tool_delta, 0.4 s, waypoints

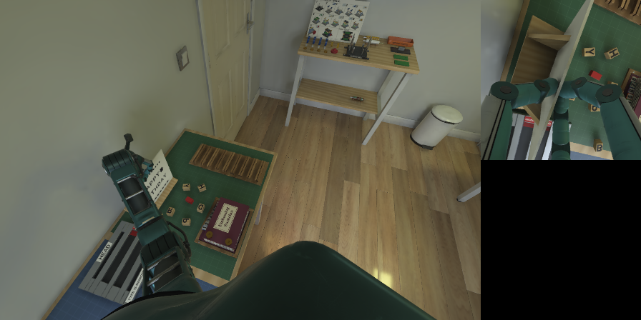R -345 664 462, 12 92 36, 88 7 -47, 0, tips 0 -11 149, 4 2 146, -6 4 148. Base. Head -52 52. Camera 870, 0 79 62, 100 0 0

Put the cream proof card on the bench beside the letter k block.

R504499487500500500526t500525483i474485477m528484475 B500500500
